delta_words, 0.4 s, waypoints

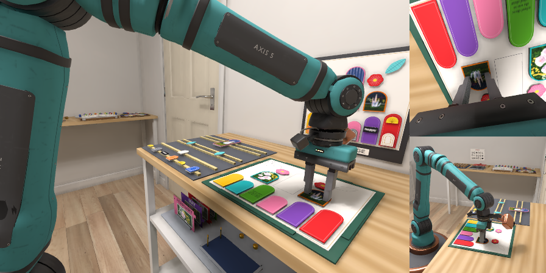R 272 231 416, 0 100 0, -61 0 80, 32. Base. Camera 249, 0 23 97, 100 -1 0

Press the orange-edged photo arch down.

R left 7 up 16 away 21 tipaway 0 B500500500
